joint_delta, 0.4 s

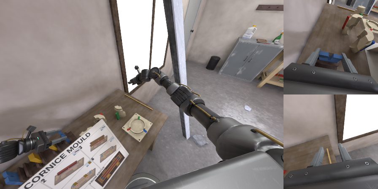R joints 64 11 -43 49 -44 -26 -130, 815 -86 184, 65 44 -62, 57 -82 0, 46. L joints 72 77 -115 99 -4 17 -117, 494 420 82, 51 -59 -62, -76 -65 0, 67. Torso joints 833. Base. Camera 130 -18 683, 70 -16 -69, -23 -97 0

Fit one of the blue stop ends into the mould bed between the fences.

R500501500502500499501500 L516512507517477492499490 B500500500
